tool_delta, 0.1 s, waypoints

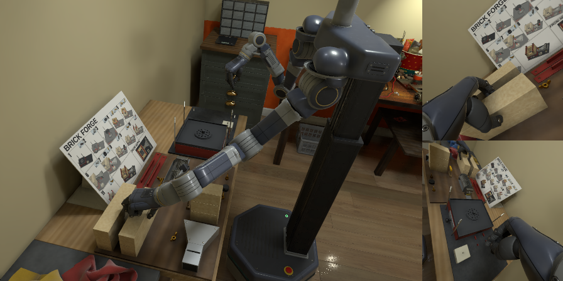R 150 578 1246, 0 100 0, -88 0 -47, 0, tips 15 53 120, 24 48 124, 5 39 118, -10 43 56, -22 42 51. L -170 733 580, -20 98 4, 96 21 -19, 44, tips 15 -18 124, 24 -76 125, 7 -77 125, -10 -40 63, -21 -40 57. Base. Camera 832, 5 59 80, 100 -8 0

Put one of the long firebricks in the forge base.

R500500500499499500500t506528480i493479489m499492494r500500500l501500500 L506499494499500501486t505454482i497527493m499525492r500500499l501501498 B500500500
